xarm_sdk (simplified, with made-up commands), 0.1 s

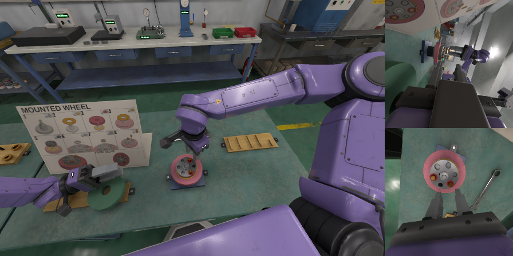R 357 -81 149, 1 0 -100, 91 42 1, 32. L 371 195 127, 10 -100 0, 0 0 100, 32. Base. Head -14 50. Camera 125 -19 583, 62 -16 -77, -25 -97 0
right.set_servo_cartesian([356.9, -81.3, 149.1, 179.6, 0.0, 114.8])
right.set_gripper_position(286)
left.set_servo_cartesian([371.2, 195.2, 126.9, 90.0, 0.0, 5.6])
left.set_gripper_position(287)
base.move(0.0, 0.0, 0.0)
head.move(-14.4, 50.4)

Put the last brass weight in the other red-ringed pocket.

right.set_servo_cartesian([351.0, -119.1, 183.3, 179.8, 0.0, 114.8])
right.set_gripper_position(340)
left.set_servo_cartesian([371.1, 195.0, 127.0, 90.0, 0.0, 5.6])
